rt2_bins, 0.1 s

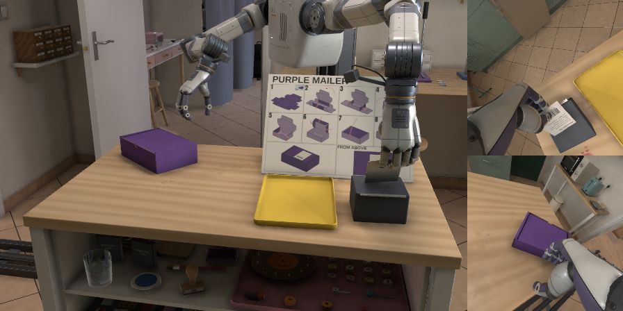R 494 147 125, -12 8 -99, 99 12 -11, 51, tips 15 14 124, 21 80 125, 4 80 125, -12 81 122, -27 83 109. L 270 801 156, -24 -43 -87, -42 -76 49, 0, tips 16 -42 122, 21 -52 125, 2 -50 124, -13 -48 122, -27 -58 109. Base. Camera 942 1612 541, -34 -87 -34, -93 37 -1

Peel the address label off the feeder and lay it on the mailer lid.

0 128 128 128 128 128 128 119 128 128 128 128 128 128 128 128 128 128 128 128 128 128 128 127 127 130 128 128 128 255 128 128 128 128 128 128 128 128 128 128 128 128 128 128 128 128 128 128
